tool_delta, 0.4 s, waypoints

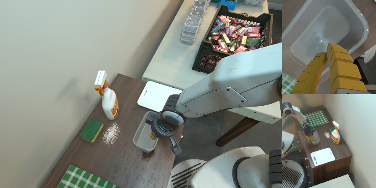R 55 592 210, -13 99 7, 81 7 58, 6. Camera 668, -2 82 57, 100 2 0

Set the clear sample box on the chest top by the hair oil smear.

R446439516503498496494
